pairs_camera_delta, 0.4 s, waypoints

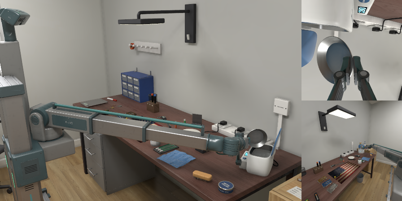R 488 202 1450, 58 -1 82, -82 1 58, 5. Base. Camera 786, -3 -96 -28

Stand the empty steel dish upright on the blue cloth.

position x=-109 y=-18 z=+31 rotation rx=-26.7 ry=-3.1 rz=-1.7 grip=-4 | base forward=+0 left=+0 turn_left=+0.0
